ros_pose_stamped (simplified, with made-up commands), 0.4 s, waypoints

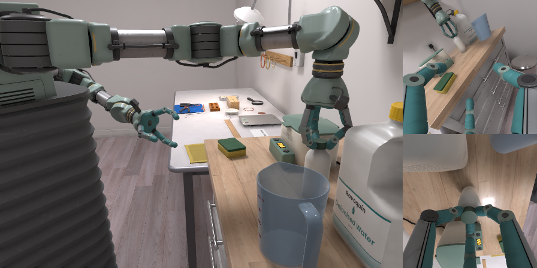R 448 -642 143, 1 0 -100, -13 99 0, 23, tips 0 -22 145, 17 9 144, -16 10 143. L 394 -191 80, 0 -99 -17, -100 0 0, 97, tips 0 57 146, 49 -28 147, -49 -28 147. Camera -176 -842 394, 70 62 -35, 66 -75 -3
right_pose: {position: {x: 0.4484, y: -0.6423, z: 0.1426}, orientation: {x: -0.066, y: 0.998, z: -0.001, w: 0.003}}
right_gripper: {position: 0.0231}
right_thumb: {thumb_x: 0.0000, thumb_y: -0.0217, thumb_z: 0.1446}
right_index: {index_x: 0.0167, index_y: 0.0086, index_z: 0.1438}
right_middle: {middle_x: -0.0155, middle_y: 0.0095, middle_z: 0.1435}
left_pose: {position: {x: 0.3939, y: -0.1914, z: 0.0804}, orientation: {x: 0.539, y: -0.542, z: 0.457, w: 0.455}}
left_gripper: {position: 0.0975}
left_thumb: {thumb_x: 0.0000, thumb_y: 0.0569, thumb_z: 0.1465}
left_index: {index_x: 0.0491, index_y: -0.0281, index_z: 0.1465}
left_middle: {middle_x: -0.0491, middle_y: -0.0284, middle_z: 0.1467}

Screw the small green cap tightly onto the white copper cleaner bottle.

right_pose: {position: {x: 0.4498, y: -0.6421, z: 0.1347}, orientation: {x: 0.339, y: 0.941, z: 0.003, w: -0.001}}
right_gripper: {position: 0.0092}
right_thumb: {thumb_x: 0.0000, thumb_y: 0.0076, thumb_z: 0.1268}
right_index: {index_x: -0.0158, index_y: -0.0126, index_z: 0.1170}
right_middle: {middle_x: 0.0146, middle_y: -0.0123, middle_z: 0.1185}
left_pose: {position: {x: 0.3952, y: -0.1914, z: 0.0795}, orientation: {x: 0.540, y: -0.542, z: 0.457, w: 0.455}}
left_thumb: {thumb_x: 0.0000, thumb_y: 0.0567, thumb_z: 0.1469}
left_index: {index_x: 0.0494, index_y: -0.0283, index_z: 0.1465}
left_middle: {middle_x: -0.0493, middle_y: -0.0281, middle_z: 0.1465}
